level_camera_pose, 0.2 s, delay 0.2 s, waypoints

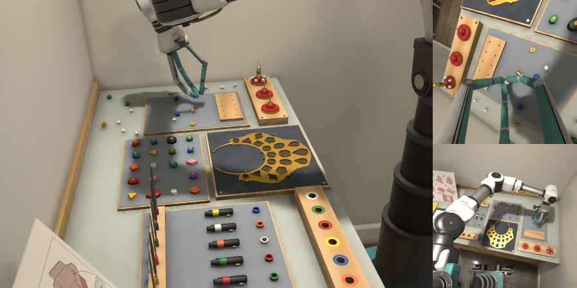R -78 600 1256, 36 93 -4, -93 36 3, 7, tips 0 -9 199, 9 5 200, -9 5 200. Base. Camera 658, -2 53 85, 100 4 0
R481650564536593496407536503007t500500500i500500500m500500500 B500500500

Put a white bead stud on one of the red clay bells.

R498648569570571492429570504000t500501500i494500498m506500498
